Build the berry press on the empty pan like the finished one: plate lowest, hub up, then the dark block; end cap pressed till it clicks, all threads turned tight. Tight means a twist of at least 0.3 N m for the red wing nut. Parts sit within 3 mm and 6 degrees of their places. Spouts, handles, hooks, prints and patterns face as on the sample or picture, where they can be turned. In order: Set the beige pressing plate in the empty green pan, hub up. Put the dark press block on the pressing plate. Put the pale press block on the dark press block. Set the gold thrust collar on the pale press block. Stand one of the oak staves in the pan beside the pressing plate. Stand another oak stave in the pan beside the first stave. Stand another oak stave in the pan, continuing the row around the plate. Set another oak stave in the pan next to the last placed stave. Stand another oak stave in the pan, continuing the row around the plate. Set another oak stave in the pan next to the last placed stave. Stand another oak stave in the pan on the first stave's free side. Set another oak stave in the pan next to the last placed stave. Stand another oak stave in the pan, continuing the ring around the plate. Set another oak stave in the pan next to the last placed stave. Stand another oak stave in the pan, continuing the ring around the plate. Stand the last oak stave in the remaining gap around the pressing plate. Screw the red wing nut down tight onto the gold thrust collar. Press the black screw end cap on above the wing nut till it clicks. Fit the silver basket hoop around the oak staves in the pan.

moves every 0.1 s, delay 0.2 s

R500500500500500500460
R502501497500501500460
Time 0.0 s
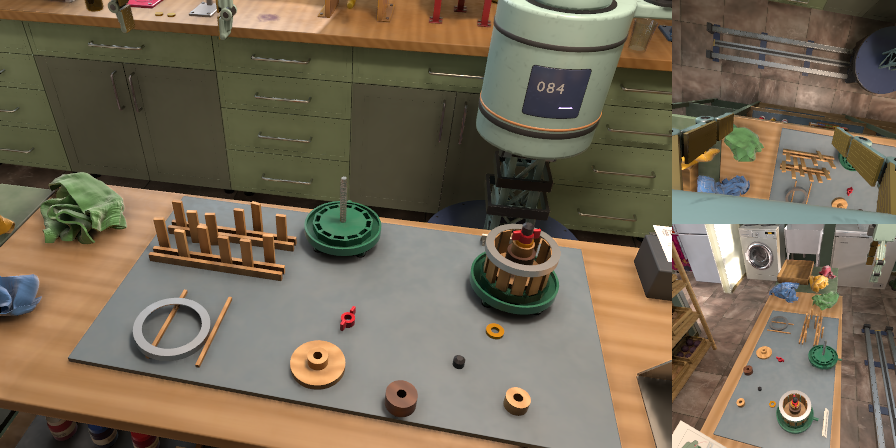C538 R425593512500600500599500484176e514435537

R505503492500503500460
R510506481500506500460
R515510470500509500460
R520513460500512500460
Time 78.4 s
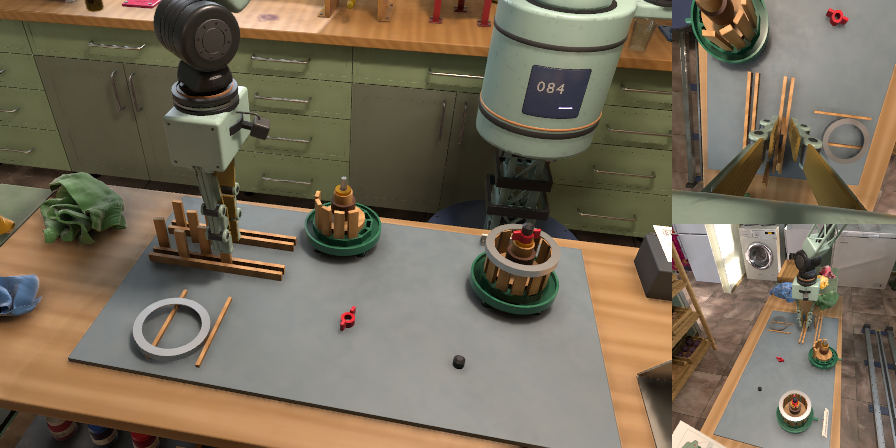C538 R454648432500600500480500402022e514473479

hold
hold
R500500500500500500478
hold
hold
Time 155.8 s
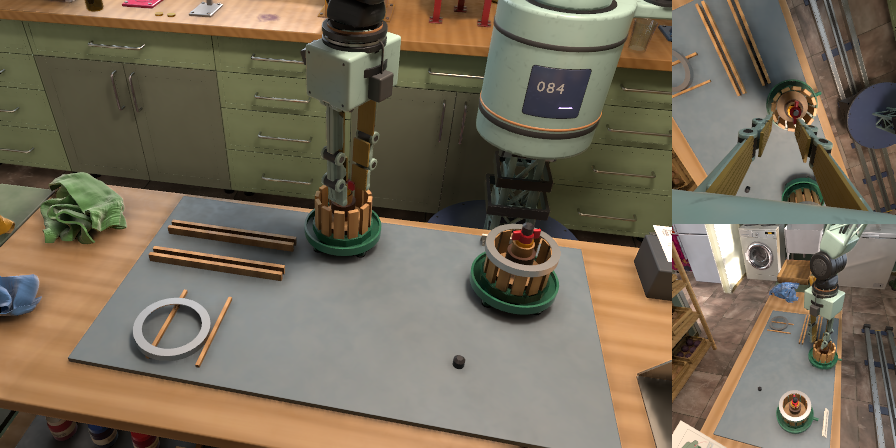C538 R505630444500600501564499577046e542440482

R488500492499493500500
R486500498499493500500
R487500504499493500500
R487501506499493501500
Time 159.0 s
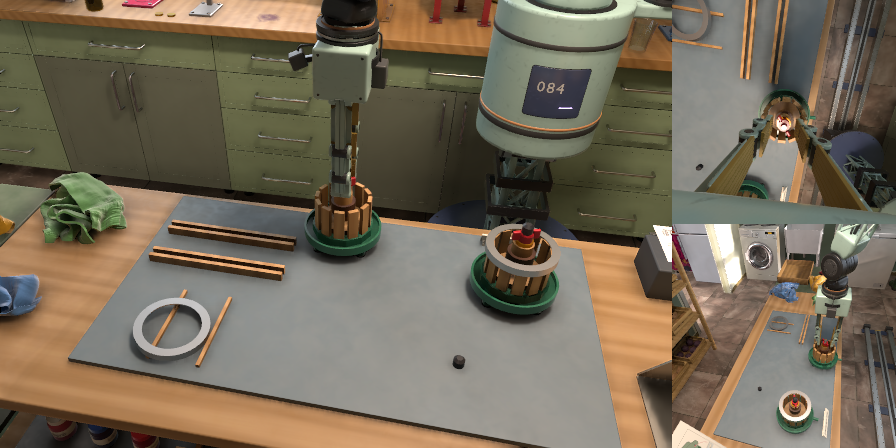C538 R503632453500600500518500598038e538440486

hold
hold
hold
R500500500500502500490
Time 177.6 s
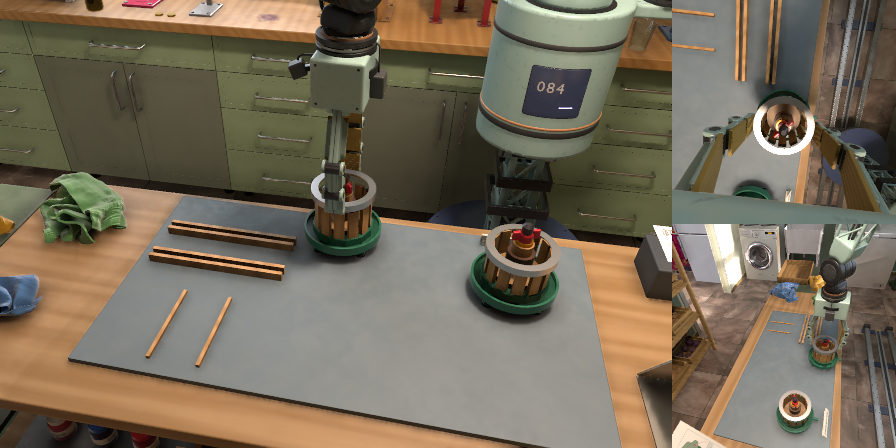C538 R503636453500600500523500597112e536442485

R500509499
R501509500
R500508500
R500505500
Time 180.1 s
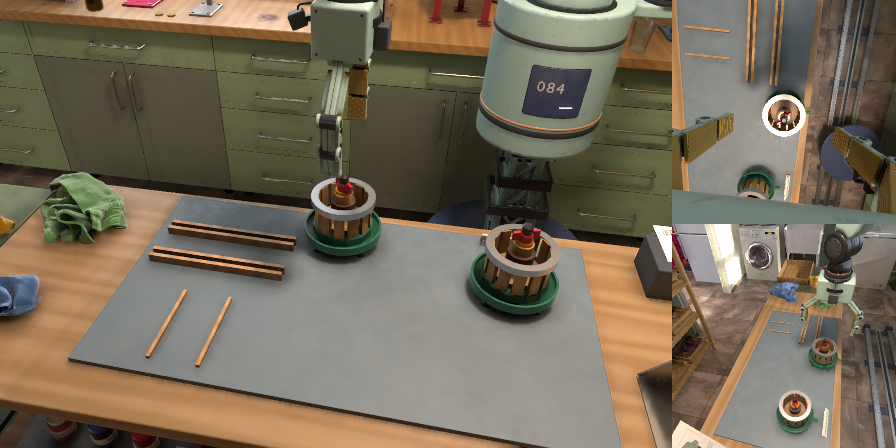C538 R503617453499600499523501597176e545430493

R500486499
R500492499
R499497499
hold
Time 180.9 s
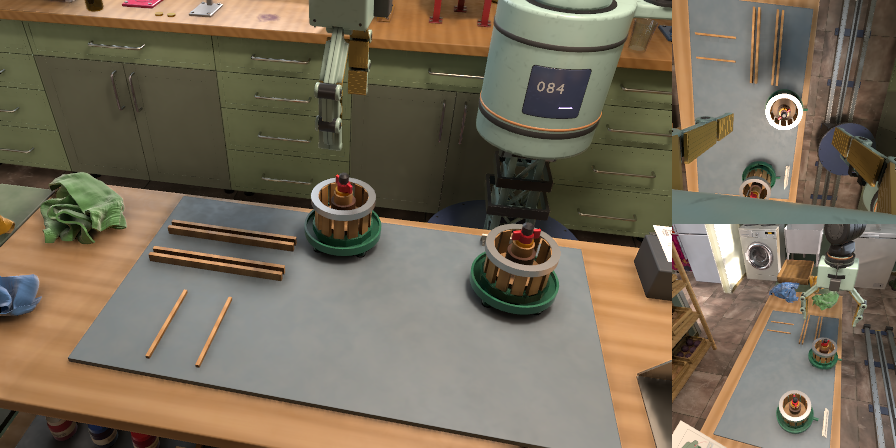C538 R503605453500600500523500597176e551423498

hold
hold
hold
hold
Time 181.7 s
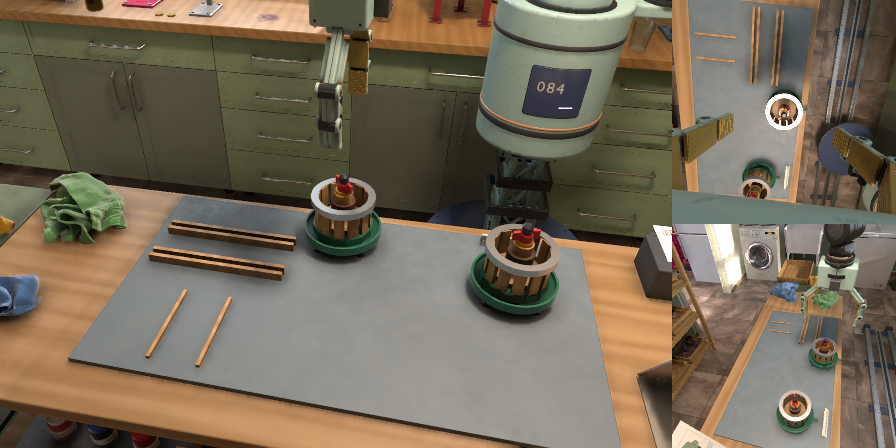C538 R503606453500600500523500597176e551423498

done
